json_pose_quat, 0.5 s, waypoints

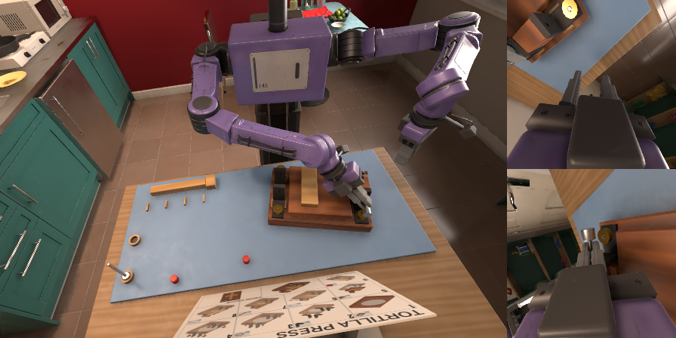R 572 208 106, 33 65 -68, -9 -70 -71, 7. L 463 335 169, 0 0 -100, -65 76 0, 38. Base. Camera 950 -41 709, -65 -8 -76, -1 100 -9
{"right": {"position": [0.572, 0.208, 0.106], "rotation": [0.374, -0.911, 0.106, -0.140], "gripper": 0.007}, "left": {"position": [0.463, 0.335, 0.169], "rotation": [0.001, -0.349, 0.937, 0.001], "gripper": 0.038}, "base": [0.000, 0.000, 0.000]}

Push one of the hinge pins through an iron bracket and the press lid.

{"right": {"position": [0.571, 0.209, 0.106], "gripper": 0.032}}
